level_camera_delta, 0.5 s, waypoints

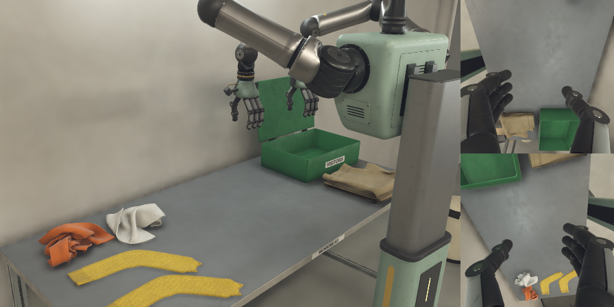R 278 432 1732, -1 100 -1, 61 0 -79, 85, tips 0 -52 145, 23 51 147, 0 50 147, -23 50 147. L 57 432 1553, 0 100 1, -63 -1 78, 84, tips 0 52 145, 23 -50 146, 0 -50 146, -23 -50 146. Base. Camera 814, 1 34 94, 100 -2 0

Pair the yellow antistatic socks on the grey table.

R500500501501499501501t500499500i500500500m500500500r500500500 L500500501501500501501t500500500i500500500m500500500r500500500 B450653525
